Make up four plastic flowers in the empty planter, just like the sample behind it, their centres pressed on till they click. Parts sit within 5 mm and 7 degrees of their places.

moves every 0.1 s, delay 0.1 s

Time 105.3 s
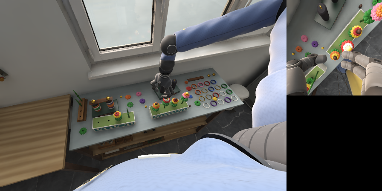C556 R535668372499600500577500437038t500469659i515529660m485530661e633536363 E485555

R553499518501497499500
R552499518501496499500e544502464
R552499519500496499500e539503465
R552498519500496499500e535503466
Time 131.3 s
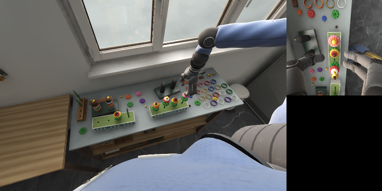C556 R576664375499600500514500401052t500462662i515536663m485537663e666540330 E485555

R548523512500508499500
R546527511
R542532510
R538538509e509509485
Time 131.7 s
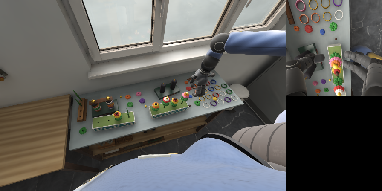C556 R596675380500600499507499400052t500462662i515536663m485537663e673546319 E485555

R533542508
R527545507
R521550505
R516551504
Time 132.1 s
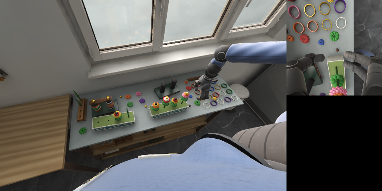C556 R608695383500600499508499400052t500462662i515536663m485537663e672550320 E485555

R510551502e490513516
R505547500e488513518
R501537499e491514513
R499526499e495517506
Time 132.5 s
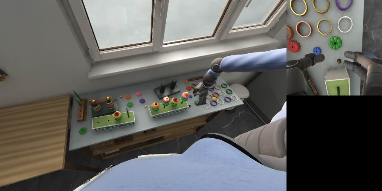C556 R612715383501600499508499400052t500462662i515536663m485537663e668555326 E485555

R498512499e499510501
hold
hold
hold
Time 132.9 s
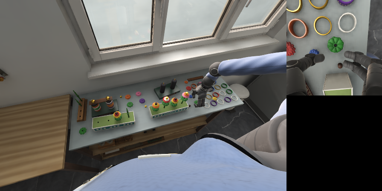C556 R612719384500600500508500400052t500462662i515536663m485537663e668558327 E485555

hold
hold
hold
R498498499
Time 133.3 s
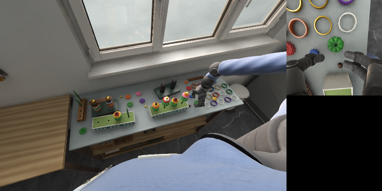C556 R612719384500600500508500400052t500462662i515536663m485537663e668558327 E485555

hold
hold
hold
hold
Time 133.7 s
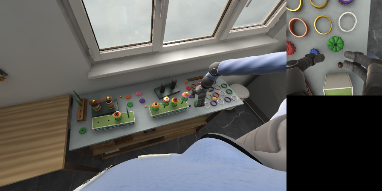C556 R612718384500600500508500400052t500462662i515536663m485537663e668558327 E485555

hold
hold
R508504499
R517510500e505512491
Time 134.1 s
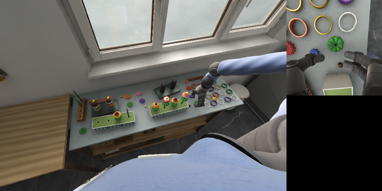C556 R613719384500600500508500400052t500462662i515536663m485537663e668558327 E485555

R520514499e506515489
R518515499e504513492
R510512499e501509497
R503509499
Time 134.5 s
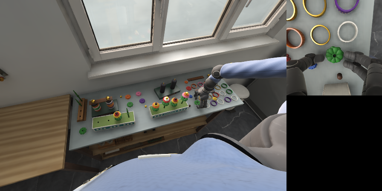C556 R620726384500600499508499400052t500462662i515536663m485537663e669563323 E485555

hold
R498501499
hold
R499501499i500501501
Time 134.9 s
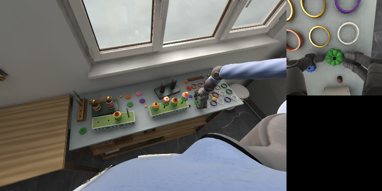C556 R620726384500600499508499400052t500462662i515536663m485536663e669564324 E485555

hold
hold
Rt500506497i500495497m500495497
Rt500505497
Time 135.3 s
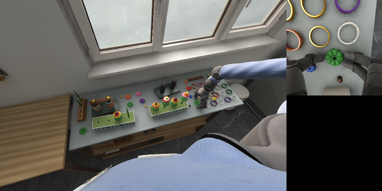C556 R620726384500600499508499400052t500462661i515536663m485537663e669564324 E485555

R499501499i500495498m500495498
Rt500498501i500501500m500501500
Rt500500501i500499500m500500501
Rt500501501
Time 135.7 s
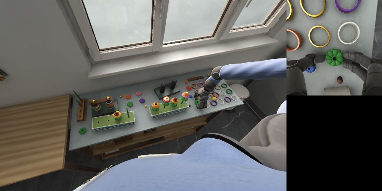C556 R620727384500600499508499400047t500464660i515534660m485533661e669564324 E485555

Rt500503499i500498499m500499499
hold
hold
hold
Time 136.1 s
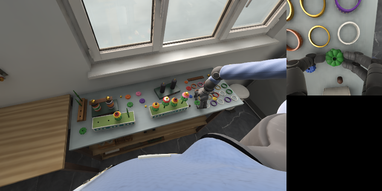C556 R620727384500600500508500400046t500465659i515534660m485533660e669564324 E485555

hold
hold
R499491499
R499481499
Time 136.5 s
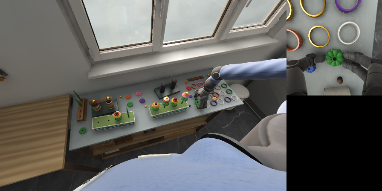C556 R620726384500600500508500400046t500465659i515534660m485533660e669564323 E485555

R499469499
R498460498
R496451497
R493445497
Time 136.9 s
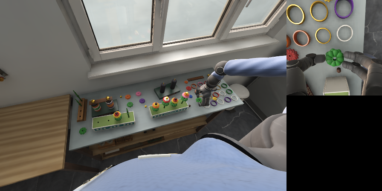C556 R619711383500600500508500400046t500465659i515534660m485533660e674559316 E485555

R488442496
R482444494
R477446493e504487495
R472448491
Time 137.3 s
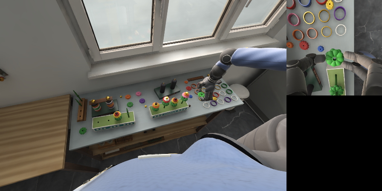C556 R612688382500600501508501400046t500465659i515534660m485533660e677554310 E485555

R466452490
R461457487499500500500
R455462487499498500500
R452467485499496500500
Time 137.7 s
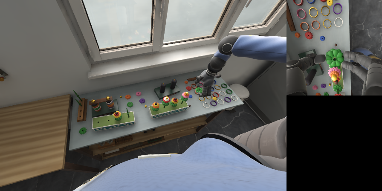C556 R597670378500600501508501400046t500465659i515534660m485533660e676550313 E485555

R448472485499493500500
R447476484499490500500e482492531
R445481483499489500500e478491535
R444485483499490500500e474489539
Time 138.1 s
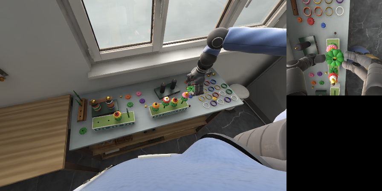C556 R576660372500600501521501402046t500465659i515534660m485533660e668547327 E485555

R444489483499491500500e468485542
R443490483499491501500e463478543
R444495482499492500500e459477544
R444496482500493500500e456483543
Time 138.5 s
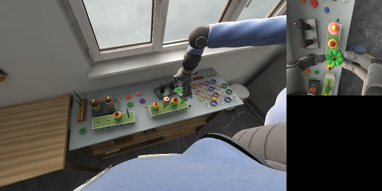C556 R553657366501600500533500406046t500465659i515534660m485533660e652538347 E485555

R444497482500493501500e453491540
R443498482499493501500e451496539
R444499483499493501500e448498537
R443500482500493501500e446500535
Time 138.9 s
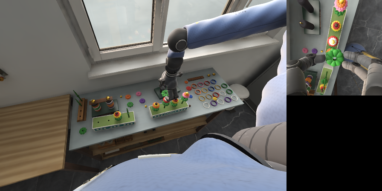C556 R530657359501600500542500409046t500465659i515534660m485533660e629535365 E485555

R444501482500492501500e443501532
R444502482500491500500
R443501483500490500500
R444504482500489501500e442505522
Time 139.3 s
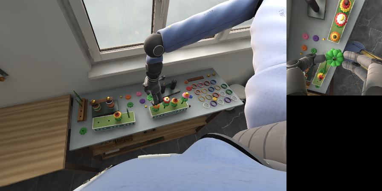C556 R507659353501600500553500415046t500465659i515534660m485533660e602536379 E485555

R444504483500490501500
R446506483500492500500t500502498i500498500m500499500
R446509483500495500500
R445513483500498501500e441510510
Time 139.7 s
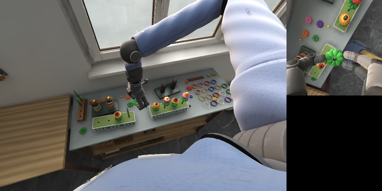C556 R484661346501600500563499422046t500465658i515534660m485533660e574538387 E485555

R450518485e440499505
R459522487e448501502
R473523491e468511501
R487519496e489515501
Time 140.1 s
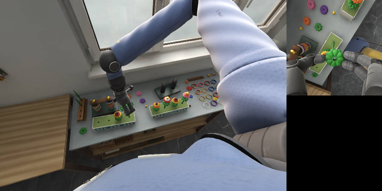C556 R467670342501600500563500422046t500465658i515534660m485534660e552539389 E485555

R497512498
R500504499
hold
hold
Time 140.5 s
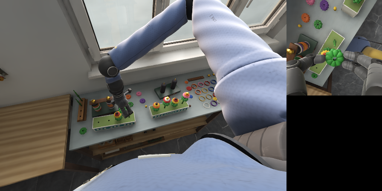C556 R466673341500600500563500422046t500465658i515534660m485534660e550542389 E485555

hold
hold
hold
hold
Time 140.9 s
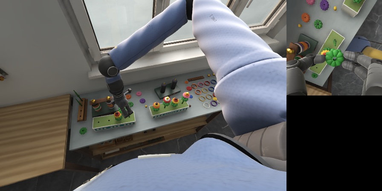C556 R466673342500600500563500422046t500465658i515534660m485534660e551542389 E485555

hold
hold
R500499498
hold
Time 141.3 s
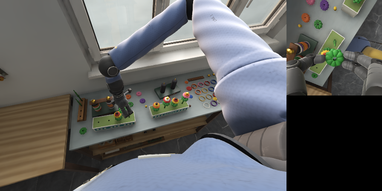C556 R466673341500600500563500422046t500465658i515534660m485534660e551542389 E485555

hold
hold
hold
hold
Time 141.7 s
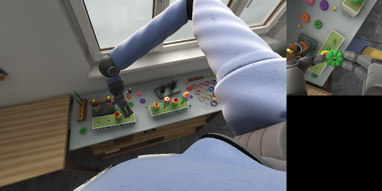C556 R466673341500600500563500422046t500465658i515534660m485534660e551542389 E485555

hold
R505501505
R512503511
R515504513
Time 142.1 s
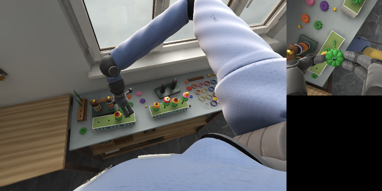C556 R469674344500600500563500422046t500465658i515534660m485534660e555542389 E485555

R513504511
R507503506
R501503501
R498503498
